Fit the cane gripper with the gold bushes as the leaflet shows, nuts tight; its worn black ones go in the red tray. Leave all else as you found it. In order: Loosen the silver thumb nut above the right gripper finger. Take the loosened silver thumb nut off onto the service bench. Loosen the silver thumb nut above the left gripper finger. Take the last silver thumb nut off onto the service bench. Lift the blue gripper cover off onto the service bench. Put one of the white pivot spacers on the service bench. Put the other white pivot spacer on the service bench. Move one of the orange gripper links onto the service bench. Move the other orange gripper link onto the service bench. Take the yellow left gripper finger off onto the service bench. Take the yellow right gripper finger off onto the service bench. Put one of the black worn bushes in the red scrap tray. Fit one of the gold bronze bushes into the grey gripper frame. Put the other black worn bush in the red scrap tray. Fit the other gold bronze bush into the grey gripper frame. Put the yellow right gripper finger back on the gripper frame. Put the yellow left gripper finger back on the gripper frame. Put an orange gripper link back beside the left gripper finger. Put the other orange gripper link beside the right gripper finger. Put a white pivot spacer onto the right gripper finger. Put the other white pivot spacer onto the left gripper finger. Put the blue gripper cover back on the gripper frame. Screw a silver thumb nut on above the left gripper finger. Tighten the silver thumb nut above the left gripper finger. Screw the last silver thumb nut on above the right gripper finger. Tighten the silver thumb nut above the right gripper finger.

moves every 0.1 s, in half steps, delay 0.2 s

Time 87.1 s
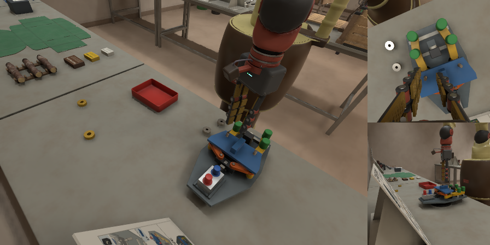C544 R545587344500600500551500414030e567433402

R500508465498468500500
R500506476498478500500
R500506488498486500500
R499502496
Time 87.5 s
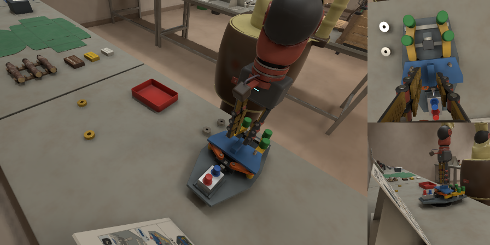C544 R545589335500600500571500429030e567437396

hold
R500496502500500500500
hold
hold
R499514504
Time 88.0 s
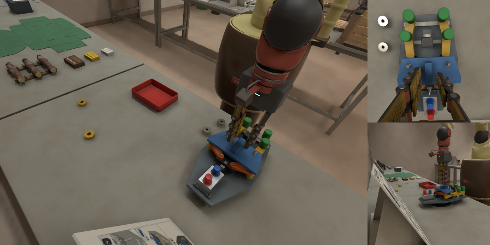C544 R545590333500600500574500432030e567438395

R499526504
R502522502
R500506500
R501504504
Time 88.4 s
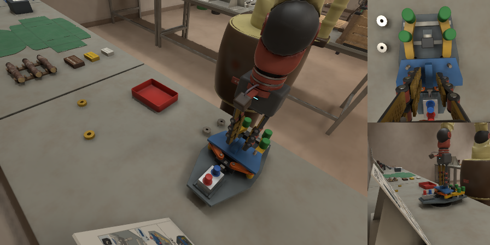C544 R545593334500600500574500432030e566440393

R501504506
R499502504
hold
hold
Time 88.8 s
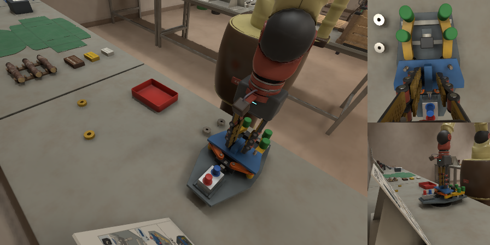C544 R545595333500600500574500432030e566441392

R500496502500500500477
hold
hold
hold
hold
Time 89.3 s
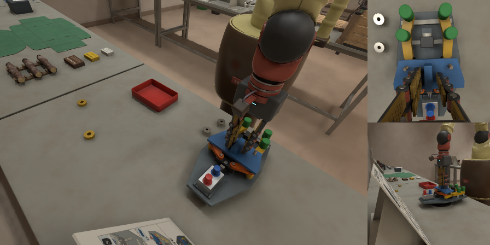C544 R545595333500600500574500432030e566442392

hold
hold
hold
hold
